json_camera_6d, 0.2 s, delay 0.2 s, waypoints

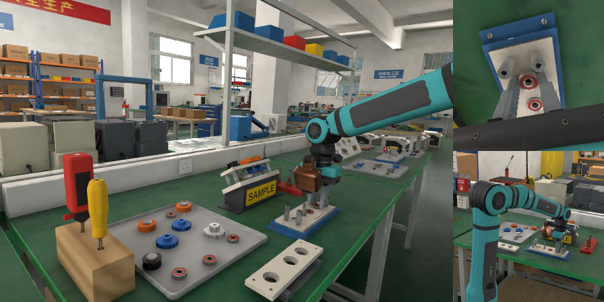R 277 158 833, -4 98 19, 74 15 -65, 29. Camera 340, 4 -98 -19
{"arm": {"position": [0.277, 0.158, 0.833], "rotation": [0.666, -0.115, 0.737, 0.745, 0.154, -0.649], "gripper": 0.029}}

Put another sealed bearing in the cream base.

{"arm": {"position": [0.277, 0.163, 0.834], "rotation": [0.669, -0.115, 0.734, 0.742, 0.152, -0.653], "gripper": 0.000}}
